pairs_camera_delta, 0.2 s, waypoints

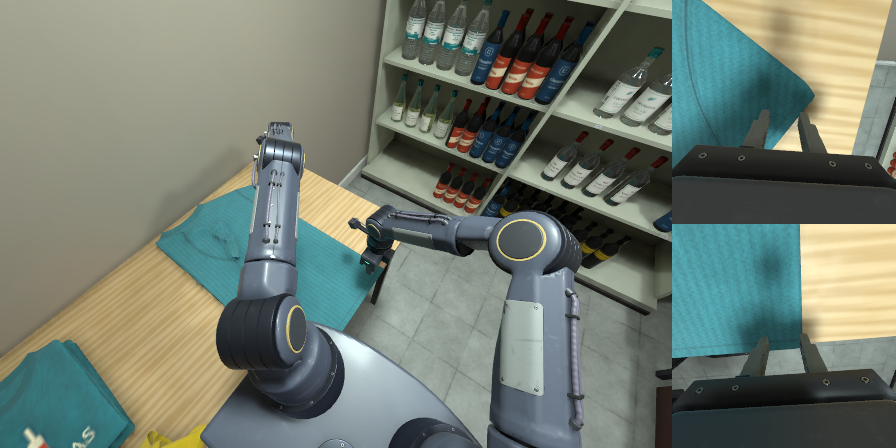R 115 126 837, 0 58 82, 58 -67 47, 39. L -203 -174 1049, -13 49 86, 58 -66 47, 37. Base. Head 34 54. Camera 1597, 0 -58 -82

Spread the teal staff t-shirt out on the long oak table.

R: position x=+1 y=+1 z=+2 | L: position x=+0 y=+1 z=+2 | base forward=+0 left=+0 turn_left=+0.0 | head pan=-0.1 tilt=+0.0
